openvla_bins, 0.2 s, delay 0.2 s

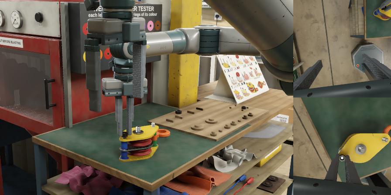R -68 103 1112, -2 97 25, 94 -6 33, 18. L -60 2 762, -1 97 25, 58 -19 79, 128. Base. Camera 474, 2 -97 -25

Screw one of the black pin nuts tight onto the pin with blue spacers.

128 128 128 125 208 148 17 128 128 128 128 128 128 255 128 128 128
